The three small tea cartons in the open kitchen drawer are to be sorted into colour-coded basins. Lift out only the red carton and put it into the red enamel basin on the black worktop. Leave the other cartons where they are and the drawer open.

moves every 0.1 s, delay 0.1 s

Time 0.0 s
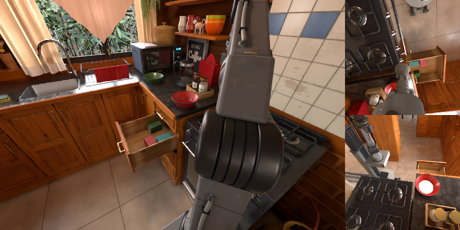C536 R546550354500600500414500449040e522545283

hold
B505500500
B518500500
B534500500
B544500500
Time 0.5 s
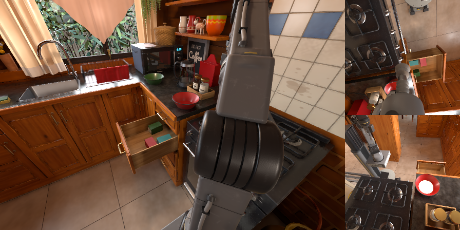C536 R546550354500600500414500449040e522545282

B545500500
B538499500
B520499500
hold
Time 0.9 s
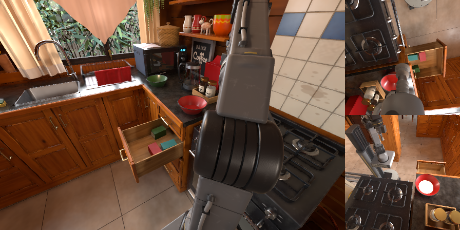C536 R546550354500600500414500449040e523545281

hold
hold
hold
hold
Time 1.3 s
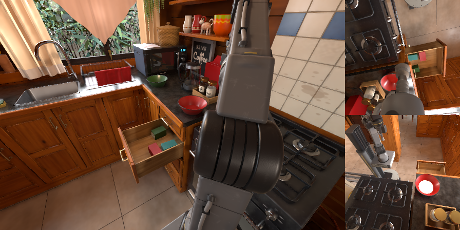C536 R546550354500600500414500449040e522545283

hold
hold
hold
R494507505500502500500
R488515510500505501500
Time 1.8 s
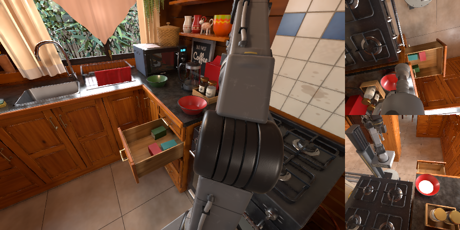C536 R546550354500600500414500450040e522545283

R482522515501508501500
R478528518501510501500
R474533521501511501500
R471536524502512502500
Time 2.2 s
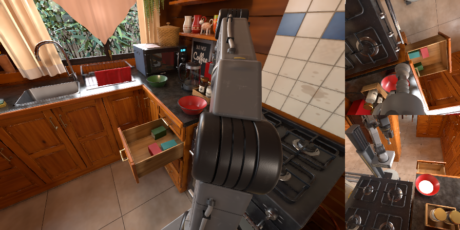C536 R538561361499600501408499461040e520544282

R470537524502512502500
R471538523501512502500
R471539524501513502500
R471538524502513501500
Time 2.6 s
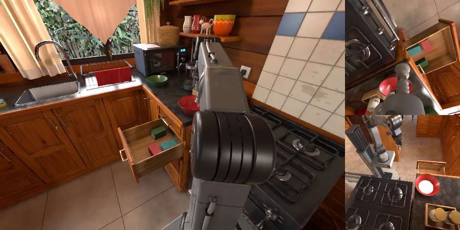C536 R525578372496600503402497479040e520545284

R471538523502513501500
R472539523502512502500
R472540523501512502500
R473539522501513502500
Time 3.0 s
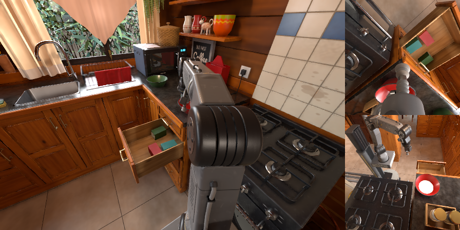C536 R512595382495600506400495498040e519546291

R473540522502513502500
R473540522502512502500
R474541521502512502500
R475542521502513501500
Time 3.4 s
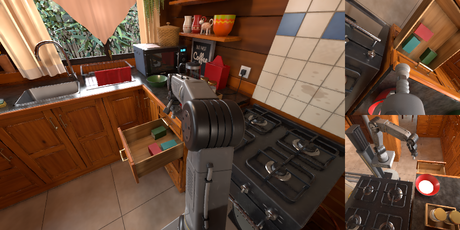C536 R500613392494599508402493517040e518549301

R475543521502513501500
R476543520502512502500
R477544519502512502500e494516528
R478545519501513502500
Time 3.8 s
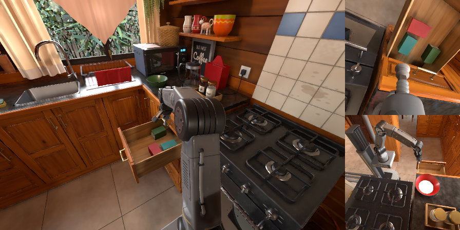C536 R489632401494599512407490536040e515555314

R479545518501513502500
R480546516502512501500
R481547515502512501500
R482548515502512502500
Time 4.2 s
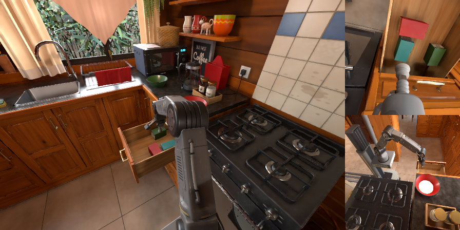C536 R479652408494599514416488553040e510564326

R484549514502509502500
R486549513501505501500
R488549511
R490549509501501500500
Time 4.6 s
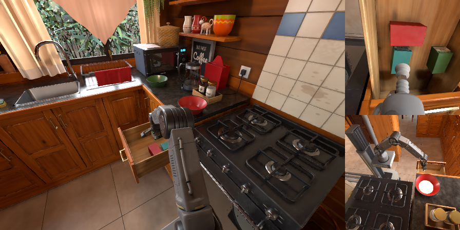C536 R472674414494599516423486562040e503576337

R492545506
R494540505
R496534503
R498528501
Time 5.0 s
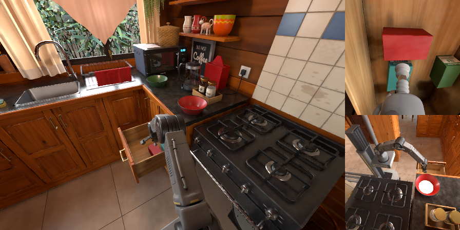C536 R469691417494599516423485563040e498589344

R500520500
R500514500
R500508500
hold
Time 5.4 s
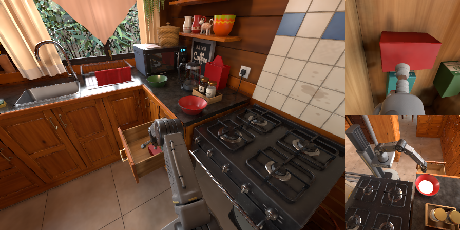C536 R469701417494598517423485563040e497596347

hold
R502506499500500500460
R503512499
R503514499
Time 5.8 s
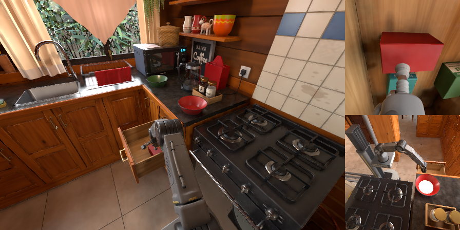C536 R469703417494598517423485563040e497597347

R502513499
R501512499e503508504
R501510499
R501507500
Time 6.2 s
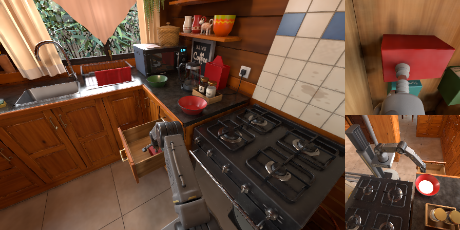C536 R470709416494598517423485563000e497601349

R499505500
R499504500
hold
R500502499
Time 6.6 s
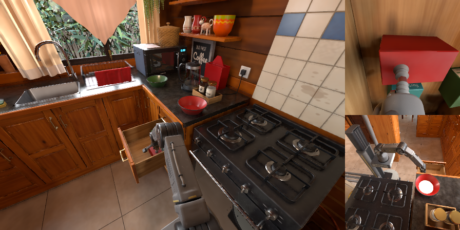C536 R470711417494598517423485563000e497602350

hold
hold
R500498500
R500492500e500491500
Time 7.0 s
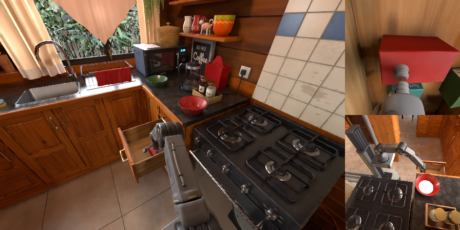C536 R470711417494599516423485563000e497602350

R499484500e499484500
R499479500e500479500
R500475500e500476499
R501474500e500475499
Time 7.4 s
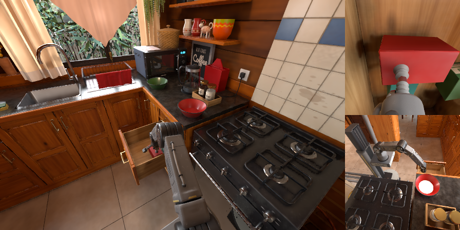C536 R470710416494598517423485563000e497603349

R500478499e500478500
R500480500e500480500
R500482500e500482500
R500481500e500481500
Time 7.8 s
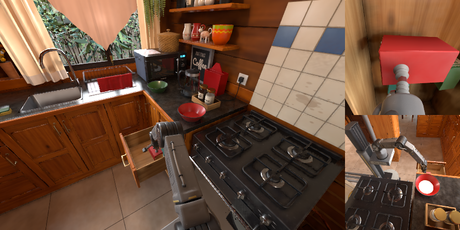C536 R470709416494598516423485563000e497602349

R500480500e500480500
R500480500e500480500
R500481500e500481500
R500482500e500482500
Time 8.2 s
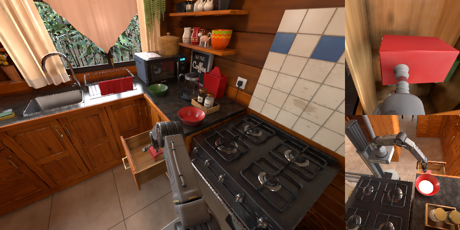C536 R470709416494598516423485563000e497602349

R500483500e500483501
R500481500e500481500
R500481500e500482500
R500486500e500485501
